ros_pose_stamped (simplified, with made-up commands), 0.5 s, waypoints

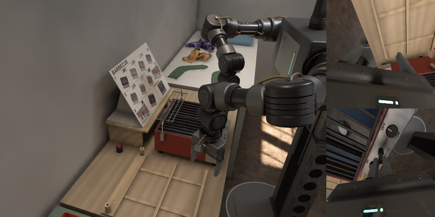R 360 53 163, 0 0 -100, -88 -47 0, 13. L 451 388 192, 0 0 -100, 76 -65 0, 94. Base. Camera 536 1084 859, 8 -84 -53, -99 -11 2
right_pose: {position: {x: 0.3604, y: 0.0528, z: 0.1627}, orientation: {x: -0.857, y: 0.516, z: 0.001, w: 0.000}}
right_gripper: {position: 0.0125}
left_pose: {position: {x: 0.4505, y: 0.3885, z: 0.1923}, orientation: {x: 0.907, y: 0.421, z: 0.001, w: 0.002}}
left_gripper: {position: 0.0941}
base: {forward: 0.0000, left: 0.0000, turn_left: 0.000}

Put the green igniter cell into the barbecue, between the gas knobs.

right_pose: {position: {x: 0.3602, y: 0.0532, z: 0.1489}, orientation: {x: -0.857, y: 0.516, z: 0.001, w: 0.000}}
right_gripper: {position: 0.0004}
left_pose: {position: {x: 0.4504, y: 0.3883, z: 0.1925}, orientation: {x: 0.907, y: 0.421, z: 0.001, w: 0.002}}
base: {forward: -0.0001, left: 0.0000, turn_left: 0.000}
